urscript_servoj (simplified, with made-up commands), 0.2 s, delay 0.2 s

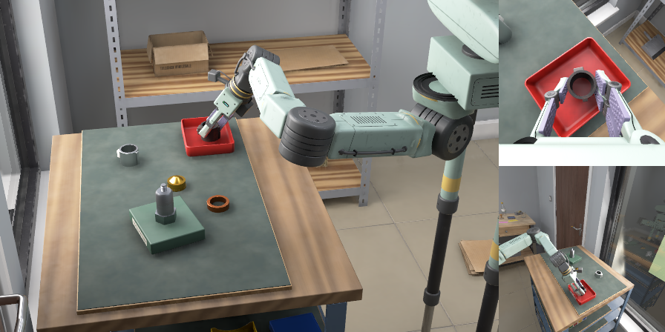R joints -25 103 85 118 106 68 -61, 681 -331 54, 44 -36 -82, -63 -78 0, 44. Torso joints 618. Camera 908 1345 985, -16 -83 -53, -98 19 0
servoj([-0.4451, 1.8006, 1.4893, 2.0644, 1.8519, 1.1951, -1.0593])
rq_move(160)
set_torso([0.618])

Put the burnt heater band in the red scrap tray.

servoj([-0.4447, 1.7953, 1.4981, 2.0658, 1.8621, 1.1912, -1.0631])
rq_move(181)
